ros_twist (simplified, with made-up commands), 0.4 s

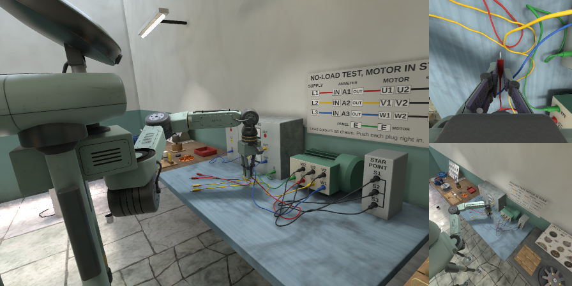R 716 136 80, 1 11 -99, 99 -11 0, 11. Base. Camera 142 -587 437, 49 84 -23, 85 -51 -8

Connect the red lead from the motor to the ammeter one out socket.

twist: {linear: {x: 0.044, y: 0.035, z: 0.130}, angular: {x: 0.00, y: 0.00, z: -0.73}}
gripper: {position: 0.000}
cmd_vel: {linear: {x: 0.000, y: 0.000}, angular: {z: 0.000}}
